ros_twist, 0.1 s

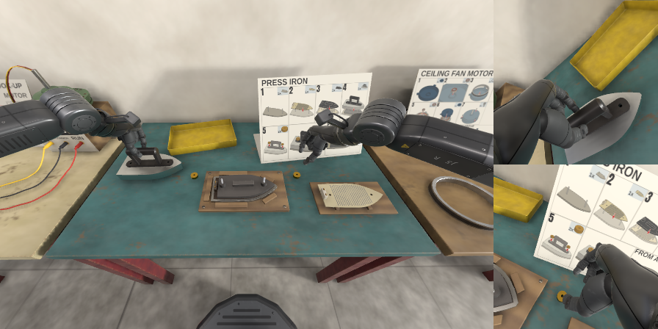R 549 -182 112, -2 29 -96, 100 5 0, 23, tips 15 20 124, 15 73 125, 6 44 74, -10 40 66, -21 39 60. L 581 354 104, -2 4 -100, -100 -2 2, 11, tips 16 -28 124, 16 -65 125, 7 -45 63, -10 -43 56, -22 -42 51. Base. Head 0 37. Camera 165 1 479, 68 0 -73, 0 -100 0

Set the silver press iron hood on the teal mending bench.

right_twist: {linear: {x: 0.000, y: 0.000, z: 0.000}, angular: {x: 0.00, y: 0.00, z: 0.00}}
right_gripper: {position: 0.023}
right_thumb: {thumb_x: 0.000, thumb_y: 0.000, thumb_z: 0.000}
right_index: {index_x: 0.000, index_y: 0.000, index_z: 0.000}
right_middle: {middle_x: 0.000, middle_y: 0.000, middle_z: 0.000}
right_ring: {ring_x: 0.000, ring_y: 0.000, ring_z: 0.000}
right_little: {little_x: 0.000, little_y: 0.000, little_z: 0.000}
left_twist: {linear: {x: -0.003, y: 0.002, z: -0.013}, angular: {x: -0.05, y: 0.02, z: 0.00}}
left_gripper: {position: 0.000}
left_thumb: {thumb_x: -0.010, thumb_y: 0.065, thumb_z: 0.017}
left_index: {index_x: -0.008, index_y: -0.057, index_z: 0.019}
left_middle: {middle_x: 0.000, middle_y: 0.000, middle_z: 0.000}
left_ring: {ring_x: 0.000, ring_y: 0.000, ring_z: 0.000}
left_little: {little_x: 0.000, little_y: 0.000, little_z: 0.000}
cmd_vel: {linear: {x: 0.000, y: 0.000}, angular: {z: 0.00}}
head: {pan: 0.00, tilt: 0.00}
